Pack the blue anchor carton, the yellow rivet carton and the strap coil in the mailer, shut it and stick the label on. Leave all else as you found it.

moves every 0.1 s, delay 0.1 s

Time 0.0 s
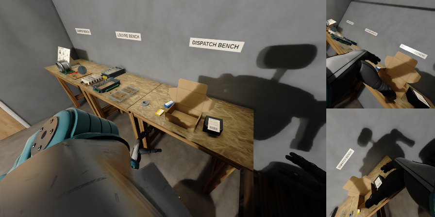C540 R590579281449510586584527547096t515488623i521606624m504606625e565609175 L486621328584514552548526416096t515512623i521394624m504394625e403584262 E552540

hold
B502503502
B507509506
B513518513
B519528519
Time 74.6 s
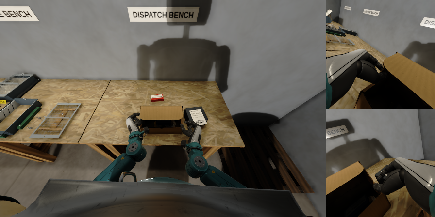C551 R528624322448540576580490560008t516530624i516562625m507545567e592602228 L466625336537538585589511456000t518460623i519447623m506455562e424609230 E502551

R518495513499484497500t499499500m500500502
R515495521498484495500m500500502
R513494527498484494500
R513494529498484493500
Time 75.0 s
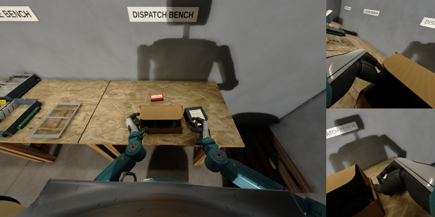C551 R535622329433545559560487579010t515529624i515565625m507543573e606592236 L466625336537538585589511456000t518460623i519447623m506455562e424609230 E502551

R511494525498487494500m500500502
R508496519499490496500
R504498510499494498500
hold
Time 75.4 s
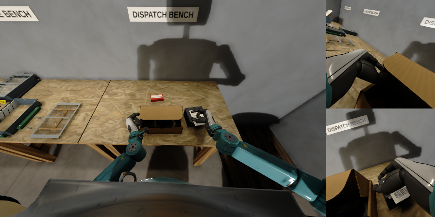C551 R539620337428550548547485587010t515529624i515565625m507543574e612585243 L466625336537538585589511456000t518460623i519447623m506455562e424609230 E502551

hold
hold
Ri500501500
Rt500495501i500506501m499500504
Rt499483502i500519502m498505522
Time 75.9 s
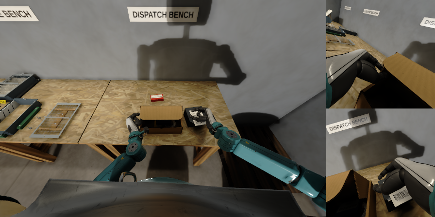C551 R539620337428551547547485587012t515528624i515566626m506543575e612585244 L466625336537538585589511456000t518460623i519447623m506455562e424609230 E502551

Rt500470501i500530501m497528543
Rt500466498i502531498m499552543
Rt501475497i502522496m501551526
Ri503511497m499536507
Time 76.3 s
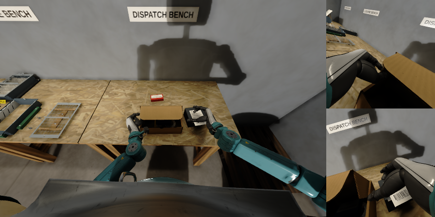C551 R539620337428551547547485587093t515491624i518604625m505594626e612585244 L466625336537538585589511456000t518460623i519447623m506455562e424609230 E502551

Ri503504499m500518501
Ri503501500m499508500
R499498500500500499500t500502501i502497501m500496500
R494489496499498496500t500508501i501492501m500489499e507489508
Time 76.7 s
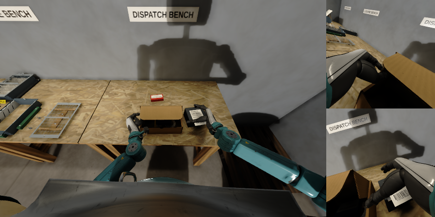C551 R538620336428552547546485587096t515489624i521603625m504602626e612585244 L466625336537538585589511456000t518460623i519447623m506455562e424609230 E502551

R489480490499496492500t500511501i500488501m500489500e512481513
R485471486498494488500t500513501i500488500m500489500e512478517
R480467484497492486500i500491500m500495500e509479521
R476469488496491485500i500496500m500495500
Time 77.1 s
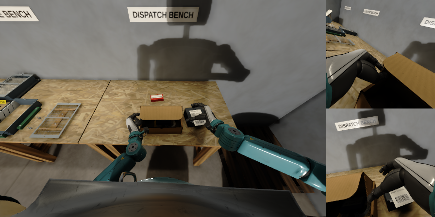C551 R531608330435565539535481592071t516504626i521589626m504590625e616576251 L466625336537538585589511456000t518460623i519447624m506455562e424608230 E502551

R473475494496492486500t499503498i500497500m500497500
R475482499497493489500t500499500i500495500m500496500
R479488502498495492500t500499500i500499500m500499500
R481492504498496493500t500501500i500499500m500499500
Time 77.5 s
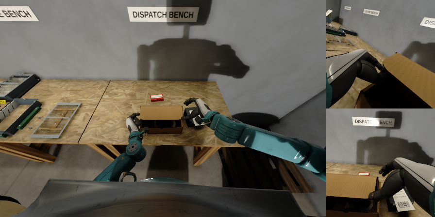C551 R522601329443576530523480595068t515504625i521586626m504587625e612574262 L466625336537538585589511456000t518460623i519447624m506455562e424608230 E502551

R480494505498496493500t500513500i500494500m500496500
R472494507498494490500t500499500i500501500m500501500e476498531
R463494506498493488500t500500499i500501500m500501500e466496539
R457496504497492486500t500496499i500504500
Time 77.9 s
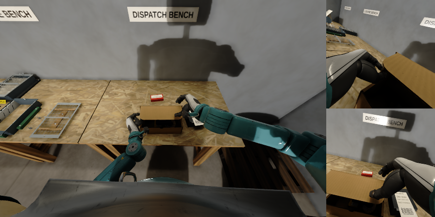C551 R511599331451584524514480597064t515507625i521585626m504587625e601574275 L466625336537538585589511456000t518460623i519447623m506455562e424609230 E502551

R457500501497491485500
R464501499497492488500
R474501499498495492500
R487501500499497496500
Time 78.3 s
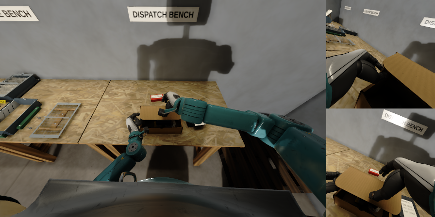C551 R496599330465592516499483598065t515506624i521587626m504587625e585572287 L466625336537538585589511456000t518460623i519447624m506455562e425609230 E502551

hold
R500500501500500500500
hold
R500501501 Lt498483493i500514494
R500509502 L500503500t499494498i499505498
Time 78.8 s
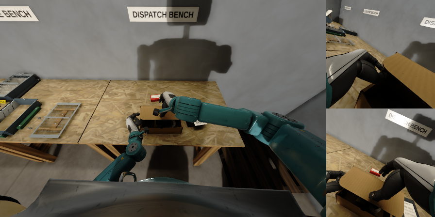C551 R495600331465593516499483598065t515506624i521587626m504587625e584572287 L466624336537538585589511456000t518461623i519447623m506455562e424609230 E502551

R501518503500499500500e502504496 L500501500t500501500i501499500
R500519503e502504496
R500515504501500500500 Lt500501500i501498500
R500511503502500500500 Lt500502500i500498500
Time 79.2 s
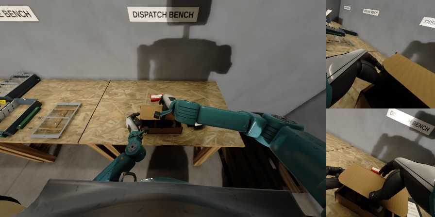C551 R495606332465593516498483598066t515506624i521587626m504587625e585574286 L466624336538539584589510455000t518463623i519445624m506455562e424608230 E502551

R500508503502500500500 L501501498t500504499i500496500
R500507503502500500500 L500500488500503500500i500496500
R500507503 L500499476500506500500t500502500i500498500
R500510502502500500500 L499499473500507500500t499503501i499498501m500501503
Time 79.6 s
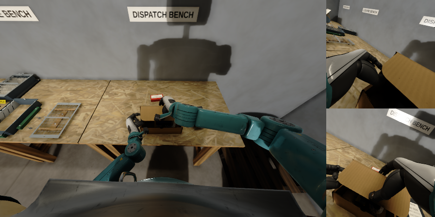C551 R495609333465592518498480598067t516505624i521587626m504588625e585576285 L466625331541539582587510451003t518466623i519441624m506455562e421607225 E502551

R500513501502500500500 L497499476500508500500t498503501i498497501m500501506
R500517504t499502501 L491499484500510500500t498503501i497496501
R500519508 L485499492500512500500t498503501m500500506
R500519508 L481498497500514502500m500500503e455480504
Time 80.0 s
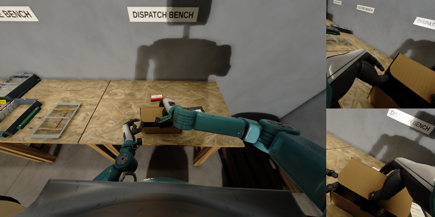C551 R495615335465592520497478597068t515505625i521587626m504588625e584578283 L463624323553539575579510439008t516470624i516437625m506456569e408603220 E502551

R500518505501500500500 L480497499501516504500i499499500m500500502e453476508
R500517501504500500500t500507500i500496500m500497500 L484497501502516508500m500500502e461477510
R500516497508500500500 L490498503504514511500e471481511
R501515495510501500500 L493498505505513513500m500500502e478484512
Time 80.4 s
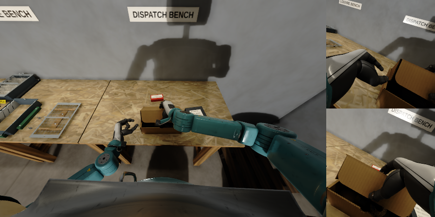C551 R495621336465590526497471596065t515506625i521585626m505588625e584582280 L457623323564544563562520424010t516471625i516436625m506457571e392594224 E502551

R501515494511501500500 L494498505504513513500m500500502
R500515495509500500500t500505500 L494498505504512514500m500500502
R500513495505500500500m499498500 L494498505505512514500
R501508496497500500500e501500500 L495498505505512513500
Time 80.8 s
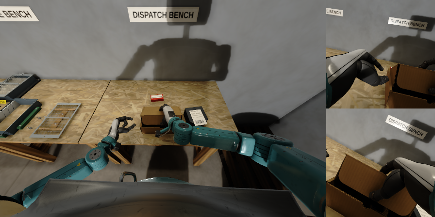C551 R495626334465586537497459591065t515507625i521585626m505588625e584587275 L455623324565552556544534417010t516471625i516435625m506457573e384587229 E502551

R501504497491500500500e502493507 L495497505505512513500
R501501498488500500500t501504500 L495498505505512514500
R501500497487500500500t500503500i500499500m499498500 L495498505504512514500
R501502496485500500500t500501500i500499500m500498500 L496498504504512513500
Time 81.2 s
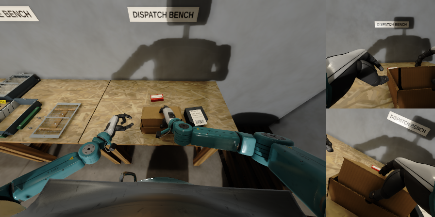C551 R495626332465590526497471596064t515508625i521584626m505591625e584584278 L452622326562563547517548414010t516471625i516435625m506457574e379581234 E502551

R501505494483501500500t500498500i500501500m500499500 L496498504505512513500
R501508492484501499500t500496500i500502500m500499500 L496498503505512513500
R500510492487500499500t500496500i500503500m499499500 L496497503504512514500
R500513493491500500500t500496500i500504500m499499500 L496498504504512514500
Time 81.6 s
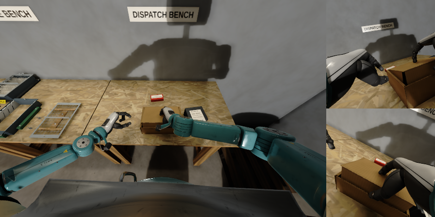C551 R496628329466594509498490599069t515506625i521585626m505595625e583582280 L450622327558570542495554416010t516471625i516435625m506457574e375575238 E502551

R500514495495500500500t500494500i500507500m499501500 L496498504505512513500
R500513497497500500500i500507500e499501500 L496498504505512513500
R499511499m499500501 L496497504504512513500
R500509499 L497498503503510510500
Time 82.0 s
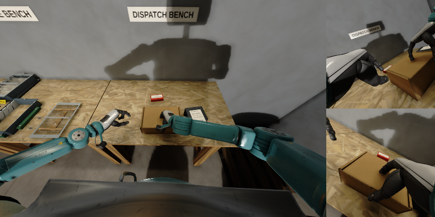C551 R496633328466594504498495600080t515500625i521593626m505597624e583582280 L448621329548580537466556424010t516471625i516435625m506457574e372570244 E502551

R500507499m498499502 L497499503502507507500
R500497499 L498500502501503504500
R500485499m498498502
R500476501
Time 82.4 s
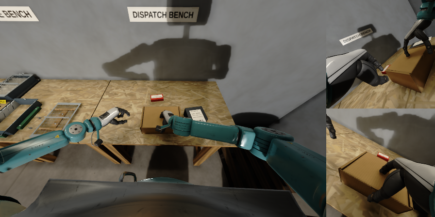C551 R496632327466594503498496600081t515500625i521594626m504597626e583582280 L447620329545582535458554428010t516471625i516435625m506457574e371567246 E502551

R500475500m500498500
R500485500
hold
R500499501
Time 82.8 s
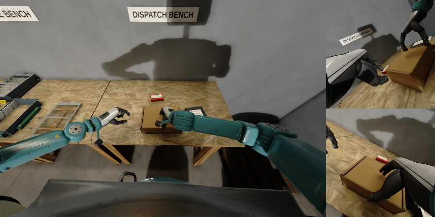C551 R496624327466594502498497600080t515500625i521594626m503594626e584580282 L447620329545582535458554428010t516471625i516435625m506457574e371567246 E502551

Rm501500500
hold
hold
Rt500499500i500501500m500499499
Rt500497500i499504500m500485496
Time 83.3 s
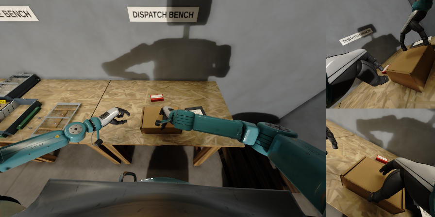C551 R496624327466594502498497600080t515499625i521595626m504593625e584580282 L447620329545582535458554427010t516471625i516435625m506457574e371567245 E502551

Rt500493499i496508499m500463483
Rt500491499i495509499m501457464
Rt500491498i496507498m502467459
Rt500495499m502486471
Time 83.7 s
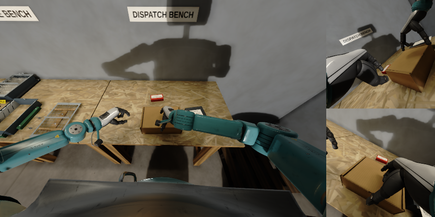C551 R496624327466594502498497600071t515489623i516605624m505545585e584580282 L447620329545582535458554427010t516471625i516435625m506457574e371567246 E502551

hold
Rm500499494
Rm500500495
hold
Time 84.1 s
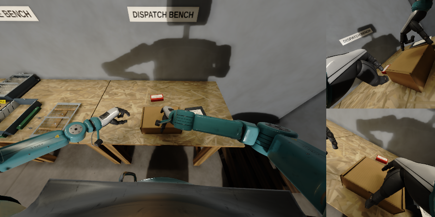C551 R496624327466594502498497600072t515488623i516606623m506544575e584580282 L447620329545582535458554427010t516471625i516435625m506457574e371567246 E502551

hold
hold
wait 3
R509503498505500500500t500501500i499496501e510500495
R519505496510500500500t500506501i499487502
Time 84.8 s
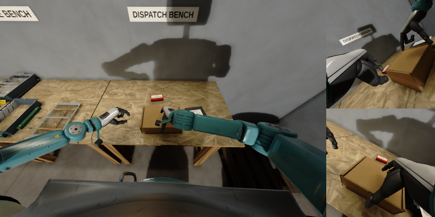C551 R499624327466594507498492600070t515489623i515603624m506544574e586579281 L447620329545582535458554427010t516471625i516435625m506457574e371567245 E502551

R527506493514500500500t500511501i500482502
R532508491517499499500t500515501i500485501
R534509491518499499500t500513500i500488500
R534509492518499500500t500512500i500489500e529504468
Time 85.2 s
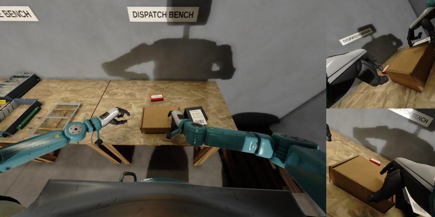C551 R512627325467590529497468595044t515505624i515583626m506544574e598582270 L447620329545582535458554427010t516471625i516435625m506457574e371567246 E502551

R533509492519500500500t500513500i500489500e526502468
R533509492519500499500t500512500i500488500
R534509492519500499500t500511500i500487500
R534509493519499499500t500509500i500494500
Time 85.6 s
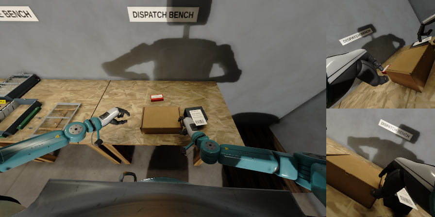C551 R525630323467580550496446584024t515518624i515570626m506544574e608583256 L447621329545582535458554427010t516471625i516435625m506457574e371567245 E502551

R533509493519499499500t500509500i500494500
R533509493519500499500t500500499i500496499e510498481
R533510492519500499500t500507498i501487497m500500498
R533510493519499500500t500503500i500499500m500500501
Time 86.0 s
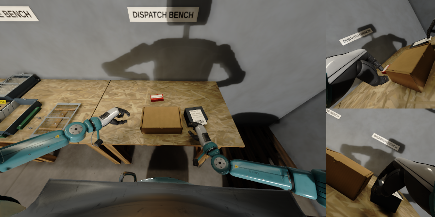C551 R541635320468562571494423564011t515526623i516560624m506544573e613583247 L447621329545582535458554427010t516471625i516435625m506457574e371567245 E502551

R533510492518499500500m500500501
R532509493517499499500t500502501
R526507494515499499500t500504499i500496499m500500499
R519505496511500500500t500502500i500501500m500499500
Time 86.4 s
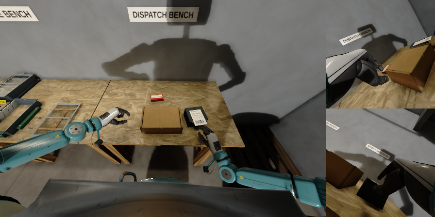C551 R553637317466544583493411544008t515529624i515561625m506544574e612584244 L447621329545582535458554427010t516471625i516435625m506457574e371567245 E502551

R510503498m500499500
R503501500502500500500m500500501
hold
hold
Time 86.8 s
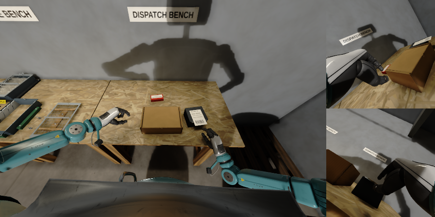C551 R555638317466541585493409542010t515529624i516564625m506543575e611585244 L447621329545582535458554427010t516471625i516435625m506457574e371567245 E502551

R500500500
hold
Rm500500499
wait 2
R501500509 L511500508t500495500i500503501
R502500518 L524500517500501500500
R501500523 L534500526t499495500i500504500
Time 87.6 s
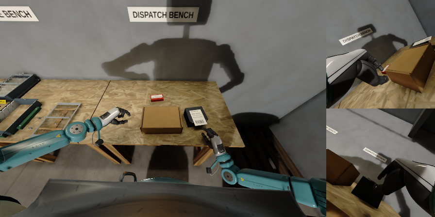C551 R555638321466541585493409541010t515529624i516564625m506544574e611586246 L452621333546582535458555428006t516468625i516437626m506457574e373566253 E502551

R499500522t500502500i500497500 L540502529t499495500i500507500
R498500519t500505500i500495500 L542501530t500495500
R498500515i500495500 L541500529t500495500i501506500
R499500509t500504500i501495500 L534500525t500495500i501507499
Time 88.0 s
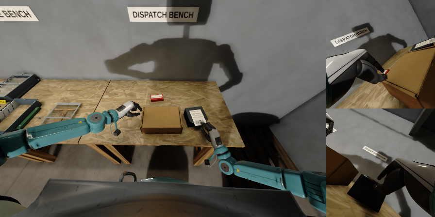C551 R555638329466541585493409541004t515533624i516560626m506543574e608587250 L469621345546582535457554428000t515462625i516444626m506457574e383568271 E502551

Rt500504500i501495500 L525500518t500495500
Rt500504500i501495500 L514500509t500497499
Rt499504500i500495500 Lt500493497i501508497m500500498
Rt499504500i500495500 Lt500495498i501505498m500500497
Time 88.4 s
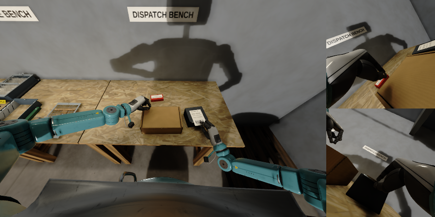C551 R555638330466541585493409542000t515537624i517555626m506543574e608587250 L476621350545582535457554428000t515459624i517448626m506457573e389569278 E502551

Rt500504500 Li501505499m500500497
Rt500501499 Lm500500497
Rt501505498i501493498m500500499 Lm500500497
Rt501509497i502489496m500500497
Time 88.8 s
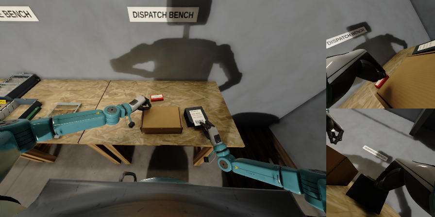C551 R555638330466541585493409542000t515538624i516553626m506543574e608587250 L476621350545582535457554428000t515459624i517448626m506456570e389569277 E502551

R500499500t501511496i502489495 Lt501496499
R500493500m500500497
R500487500i502490496m500500497 Li501504499
R500483500t501508497m500500497
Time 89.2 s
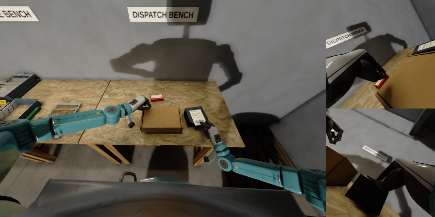C551 R555635330467541585493409542000t515541623i517552625m506544570e610585249 L476621350545582535457554428000t515460625i517449626m507456568e389569277 E502551

R499479500m500500497 Lt500496498i500503499
R499476502i501490496m500500497 Li500503499
R500475503m500500497e513485501
R501473500t501507498m500500497
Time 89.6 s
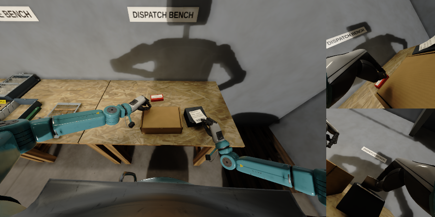C551 R555625331467542585493409542000t515541623i517551625m507544566e615580249 L476621350545582535457554428000t515461624i517450625m507456568e389569277 E502551

R501471496
R501473494m500501498
R501477494
R500486496 Li500501499
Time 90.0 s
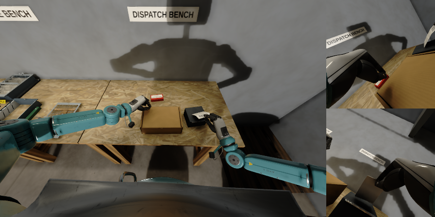C551 R555614329467542585493409542000t515541623i517551625m507545563e620573246 L476621350545582535457554428000t515461624i517450625m507456568e389569277 E502551

Lt500496498
hold
Lt500496499m500500501
Lt501495499i501500500
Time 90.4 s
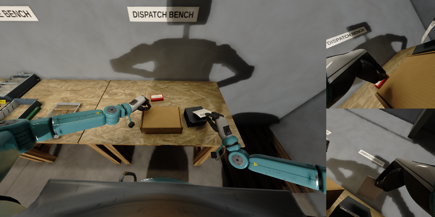C551 R555613328467541585493409542000t515541623i517551625m507545563e621572246 L476621350545582535457554428000t515462624i517451625m507456568e389569277 E502551

R495500501
R482500502500501501500 Lt500495498i500499500
R468500504500503502500 Li500499500
R456500505499505503500
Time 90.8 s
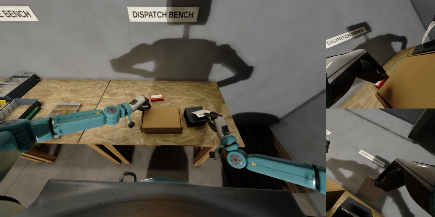C551 R550613329467541585494409542000t515541623i517551625m507545563e617577248 L476621350545582535457554428000t515462624i518451625m506456569e389569277 E502551

R448499506499506504500e467531516
R445499506499506504500
R445499506499506503500 Lm500500499
R446499505499506503500
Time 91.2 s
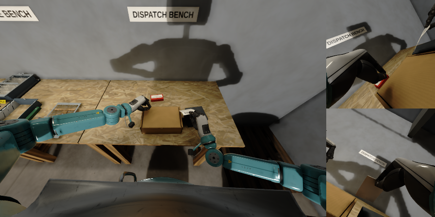C551 R525612332473540587504410543000t515541623i517551625m507545563e601591254 L476621350545582535457554428000t515462624i518451625m506456569e389569277 E502551

R446499505500506504500e449525512
R447499505500506504500e446521512
R451499505500505503500e449516509 Lt500496499
R461502504499504503500e458511505
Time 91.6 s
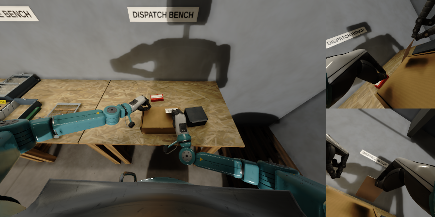C551 R503612334479539590512410542000t515541623i517551625m507545563e578600258 L476621350545582535457554428000t515462624i518451625m507456568e389569277 E502551

R473506503
R485512501500501501500 Lt500496498i500498500
R494516499
R499519496
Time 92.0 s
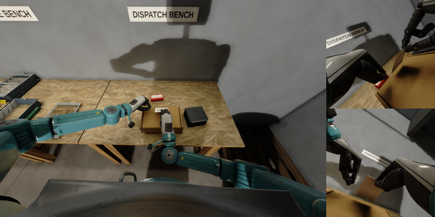C551 R495616334480539590515410542000t515541623i517551625m507545563e568602259 L476621350545582535457554428000t515462624i518451625m507456568e389569277 E502551

R500519493t501504499i501494498 Li500498500
R500519491t500501500i500499500 Li500498500
R500518492t500499500i500501500 Li500498500
R500518495t500498500i500501500 Li500498500
